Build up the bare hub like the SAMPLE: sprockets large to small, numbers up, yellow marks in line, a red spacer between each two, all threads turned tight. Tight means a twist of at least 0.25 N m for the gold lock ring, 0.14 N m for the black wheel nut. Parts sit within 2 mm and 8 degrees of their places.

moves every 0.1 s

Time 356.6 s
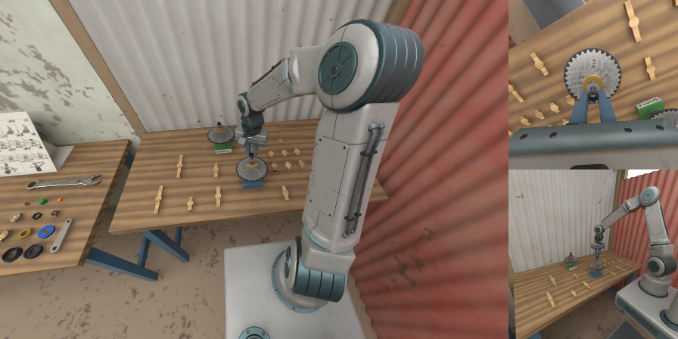C552 R499637373500600500403500524016e535528311 E493552

hold
R500500500
hold
R499501500500501499500
R499502500
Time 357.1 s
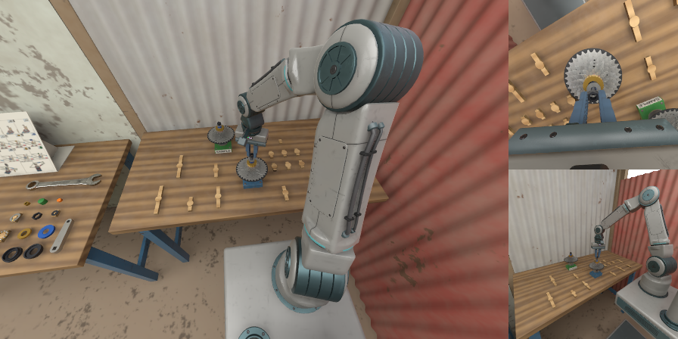C552 R499638373500600500403500525016e535528311 E493552

R500503500
R500503500
R500502500
R500503500
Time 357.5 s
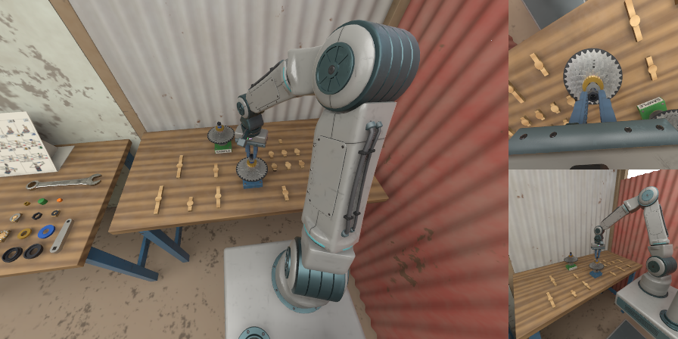C552 R499639373501600500403500525016e535528312 E493552

R500503500
R500504500
R500505500
R501505500
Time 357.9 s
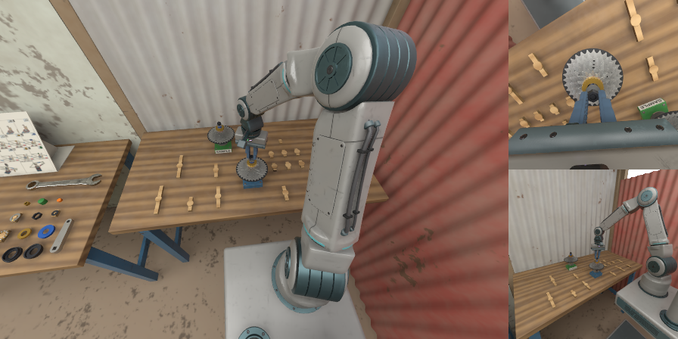C552 R499641373501600500403500525016e535529313 E493552

R501504500
R500503500
R500502500
R500502500
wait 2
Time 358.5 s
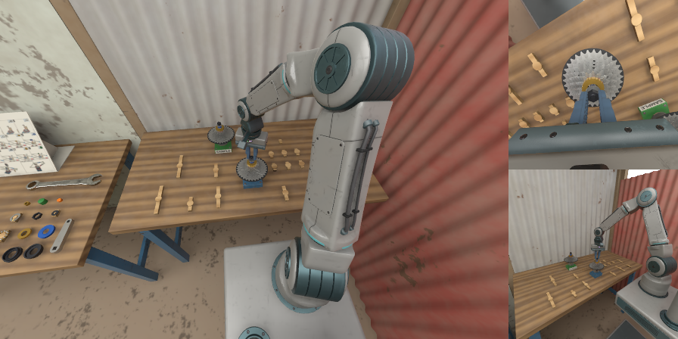C552 R499642373500600500403500525016e535529314 E493552

R501502499499521500500
R501502499499543501500
R501502499500553500500
R501502499500554500500
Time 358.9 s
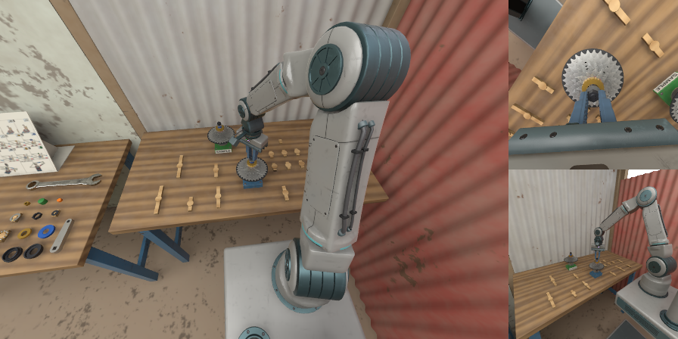C552 R499642373500600500425500567016e532528313 E493552

R501502499499555500500
R500503499499555500500
R500503499500554500500
R500503499500554500500
